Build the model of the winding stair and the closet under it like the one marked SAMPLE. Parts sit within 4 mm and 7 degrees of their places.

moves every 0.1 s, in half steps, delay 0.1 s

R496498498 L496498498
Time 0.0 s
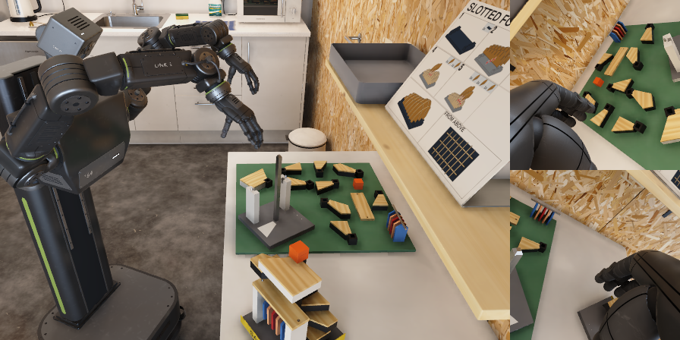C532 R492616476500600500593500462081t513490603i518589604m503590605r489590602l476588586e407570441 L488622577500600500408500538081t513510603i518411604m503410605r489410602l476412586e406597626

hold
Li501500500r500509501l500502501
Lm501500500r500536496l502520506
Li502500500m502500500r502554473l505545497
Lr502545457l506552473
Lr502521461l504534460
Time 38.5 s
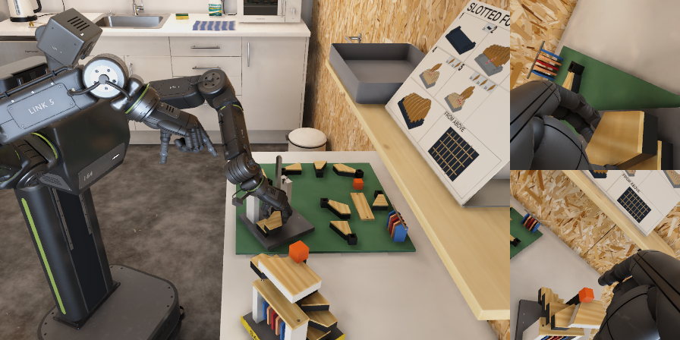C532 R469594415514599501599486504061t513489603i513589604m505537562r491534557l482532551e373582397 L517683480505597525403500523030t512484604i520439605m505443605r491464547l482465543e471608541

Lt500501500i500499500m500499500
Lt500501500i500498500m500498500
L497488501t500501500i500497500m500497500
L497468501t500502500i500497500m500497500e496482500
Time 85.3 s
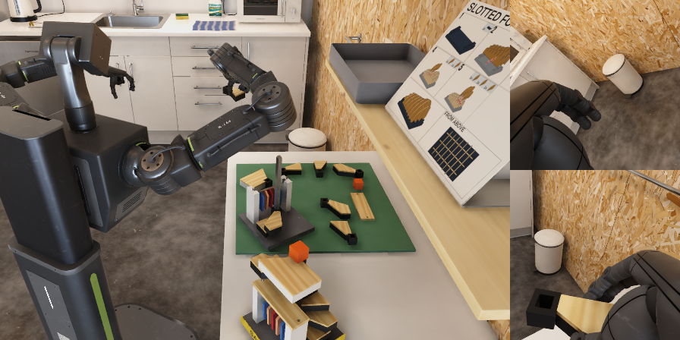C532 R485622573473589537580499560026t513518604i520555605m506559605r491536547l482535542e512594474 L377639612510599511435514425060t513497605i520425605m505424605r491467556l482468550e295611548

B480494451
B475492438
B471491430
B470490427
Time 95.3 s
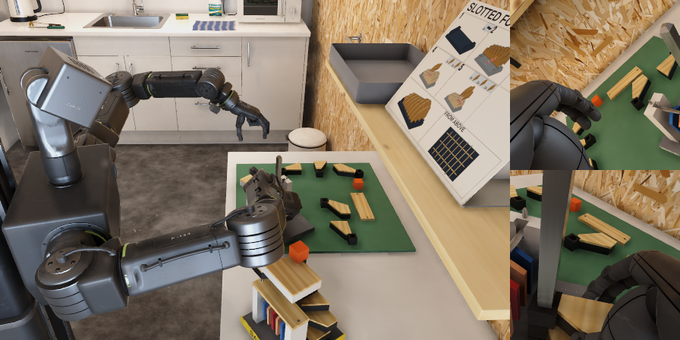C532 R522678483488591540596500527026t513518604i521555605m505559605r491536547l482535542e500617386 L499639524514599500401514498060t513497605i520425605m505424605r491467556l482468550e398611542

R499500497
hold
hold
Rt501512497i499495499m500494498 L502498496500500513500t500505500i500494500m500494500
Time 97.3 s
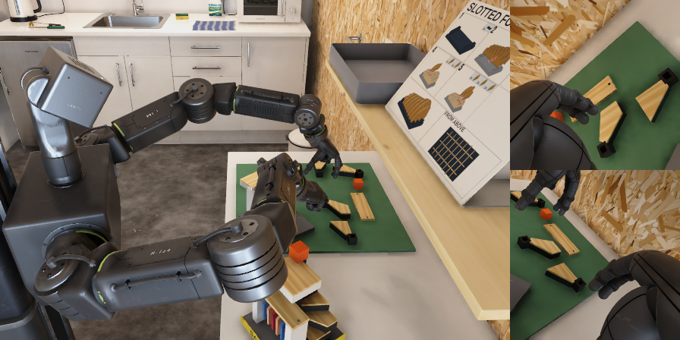C532 R531647445495597524589493546060t512503605i520575605m506576605r491534555l482533550e497598350 L551654493479598503404480482077t513506605i520416605m505416605r491467556l482468550e463603501

R523420379484482486500e456488409 L581574445515488454500e536560446
R523420379486482487500e456496414 L552598465517488453500e519564482
R523420380487482485500 L527614480517490455500e508570511
R523420380487484485500 L507606490513492462500e501566522
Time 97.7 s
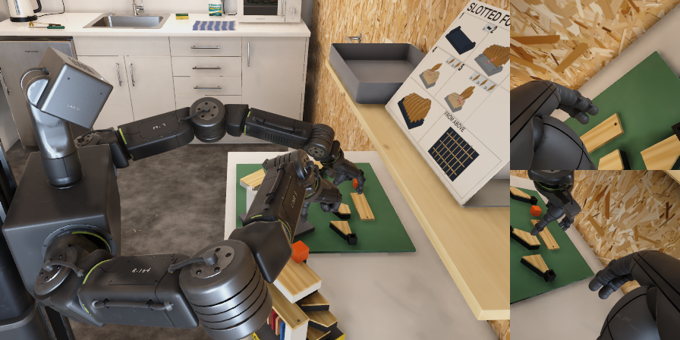C532 R536634425501599517583490555060t512503605i520575605m506576605r491534555l482533550e490595334 L566665485501599511403504474077t513505605i520416605m505416605r491467556l482468550e469612491

R522424387487484485500 L498586495510494469500e500560520
R519434403490488489500 L495550497e498544514
R513450424492490489500 L496524498e501526503
R508468455 L497506501500500496500
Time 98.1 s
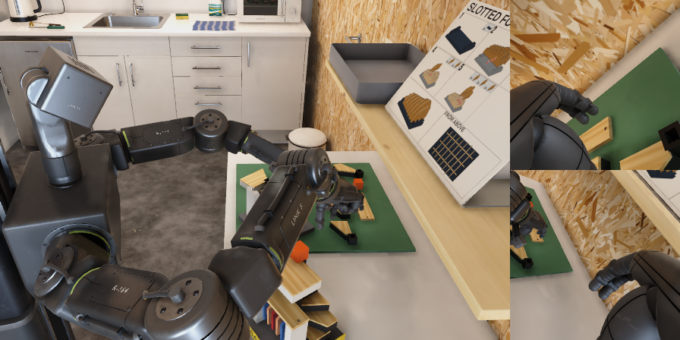C532 R540624409508599512577487562060t512503605i520575605m506576605r491534555l482533550e483596322 L568679483517597518407522471077t513505605i520416605m505416605r491467556l482468550e469621494

R501484478
hold
hold
hold
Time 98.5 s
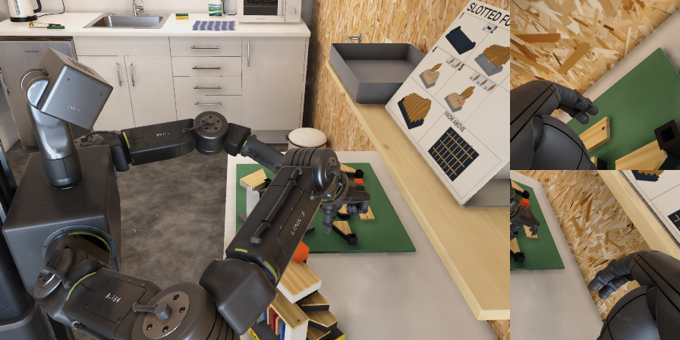C532 R542618401511599509575486565060t512503605i520575605m506576605r491534555l482533550e481597319 L568681483519596519407524471077t513505605i520416605m505416605r491467556l482468550e469622494

hold
hold
R496500503 L496500503
R495500506
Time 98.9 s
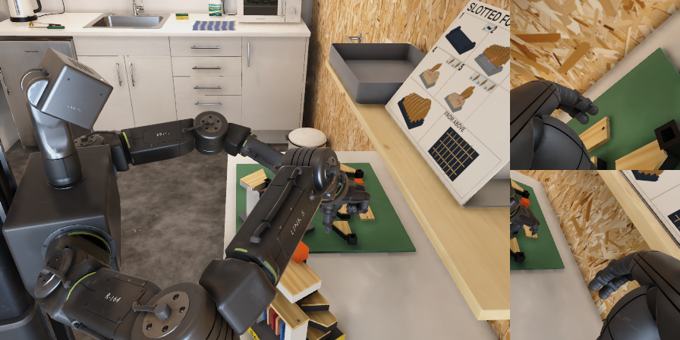C532 R542618401511599509575486565060t512503605i520575605m506576605r491534555l482533550e481597319 L568681483519596519407524471077t513505605i520416605m505416605r491467556l482468550e469622494

hold
L496498503
hold
hold
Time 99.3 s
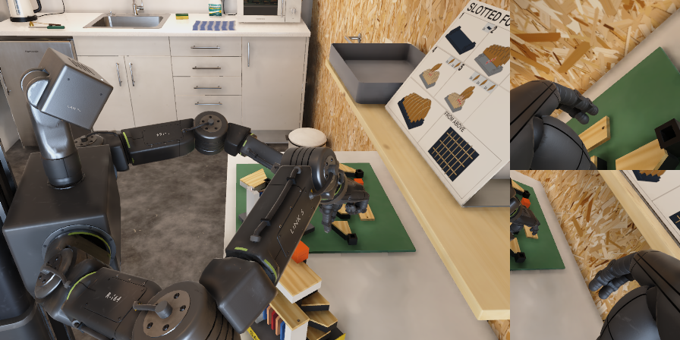C532 R542619401511599509575486565060t512503605i520575605m506576605r491534555l482533550e481597320 L568681483519596519407524471077t513505605i520416605m505416605r491467556l482468550e469622495

hold
hold
hold
hold
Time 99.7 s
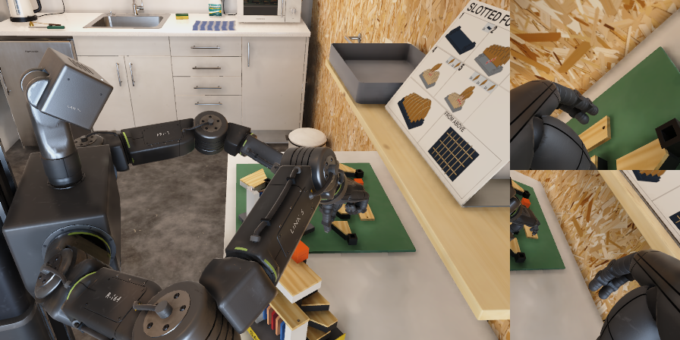C532 R542619401511599509575486565060t512503605i520575605m506576605r491534555l482533550e481597320 L568681484519596519407524471077t513505605i520416605m505416605r491467556l482468550e469622495

hold
L497502501i500501500
L496518500t500496500i500505500m500505500
L496536500i500505500
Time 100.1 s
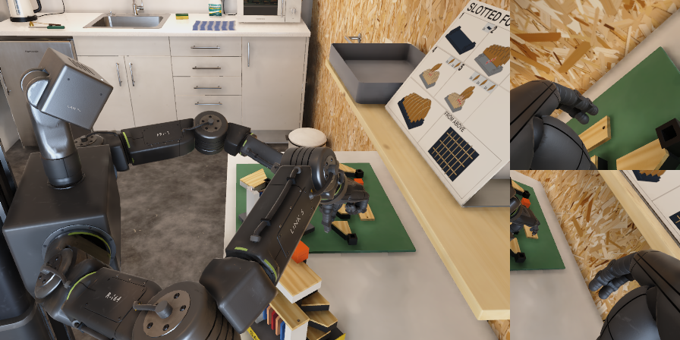C532 R542619401511599509575486565060t512503605i520575605m506576605r491534555l482533550e481597320 L568681484519596519407524471077t513505605i520416605m505416605r491467556l482468550e469622495

L496554500502500501500t500496500i500505500
L497562501t500497500i500505500m500505500
L497560501t500496500i500505500m500505500
L496548500i500505500m500505500
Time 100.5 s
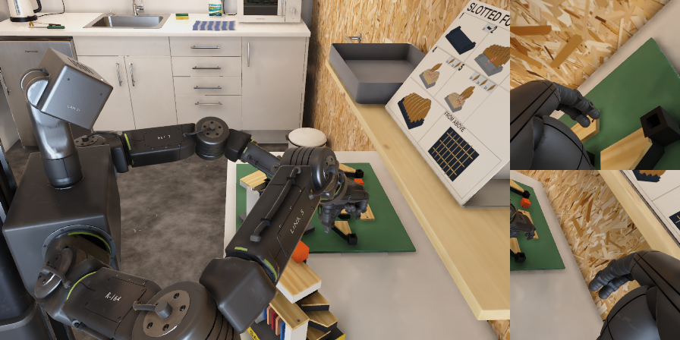C532 R542619401511599509575486565060t512503605i520575605m506576605r491534555l482533550e481597320 L568688483519596519407524471066t513501605i520423605m505422605r491467556l482468550e470627493

R497498501 L496528500t500497500i500505500m500505500e501532494
L496514500t500497500i500505500m500505500
Lt500497500i500505500m500505500
Lt500497500i500505500m500505500
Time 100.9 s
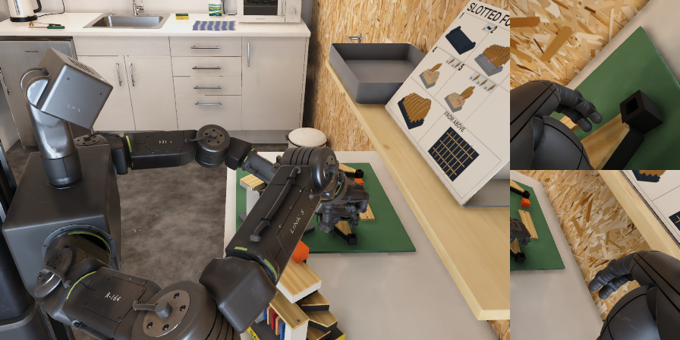C532 R542618401511599509575486565060t512503605i520575605m506576605r491534555l482533550e482596320 L568694483519596519407524471056t513497605i520429605m505428605r491467556l482468550e470631492

Lt500496500i500505500m500505500
Li500505500m500505500
Lt500495500i500505500m500505500
Li500505500m500505500
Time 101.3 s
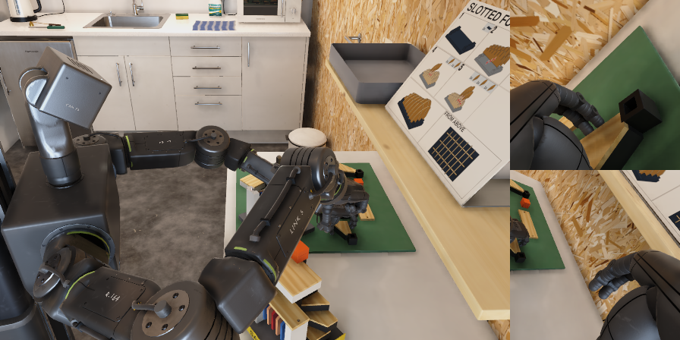C532 R542619401511599509575486565060t512503605i520575605m506576605r491534555l482533550e482596320 L567694483518596519407524471049t512496605i520435605m505434606r491467556l482468550e470632492

Lt500495500i500505500m500505500
Lt501495500i500505500m500505500
Lt501494500i500505500m500506500
Lt501494500i500505500m500506500
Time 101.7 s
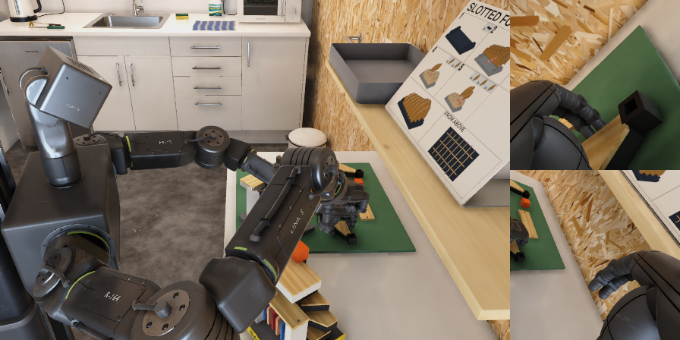C532 R542619401511599509575486565060t512503605i520575605m506576605r491534555l482533550e482596320 L567694483518596519407524471040t512493604i520441605m505440606r491467556l482468550e470632492

Lt501494500i500505500m500506500
Lt501499500i500505500m500500499
Li500506500
Lt501490500i500503499m500506498r500500499
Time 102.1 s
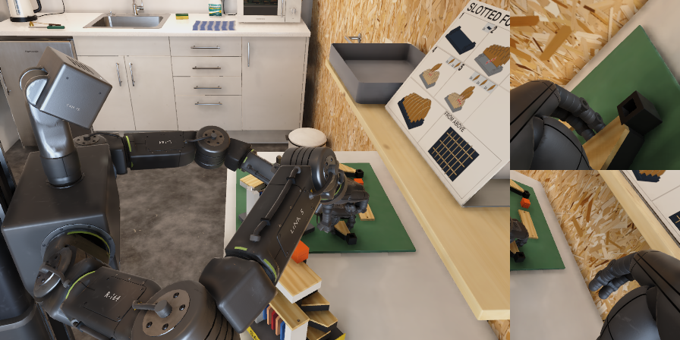C532 R542619401511599509575486565060t512503605i520575605m506576605r491534555l482533550e482596320 L568694483519596519407524471034t512492604i520446606m505444606r491467556l482468550e470632492

Lt501482498i499506497m500510497r500500498l500499498
Lt502474496i498509496m500512496r500500497l501500498
Ll501499498
Lt502475495i499510497m500512496r500500498l501499498
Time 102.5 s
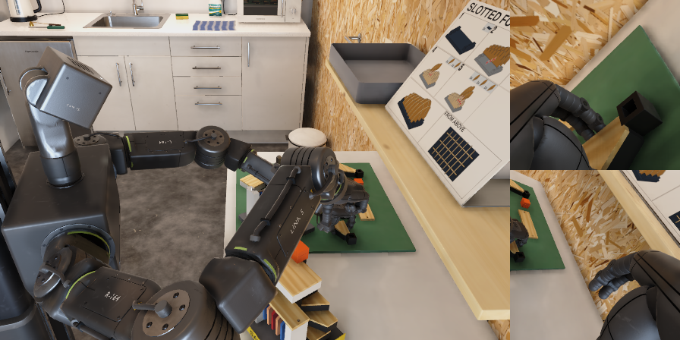C532 R542619401511599509575486565060t512503605i520575605m506576605r491534555l482533550e482596320 L568694483519596519407524471031t512490604i520448605m505445605r491467554l482467548e470632492

Li499510497r500500498
Lr500500498l500500498
hold
Lm498513495r500500498l500500498
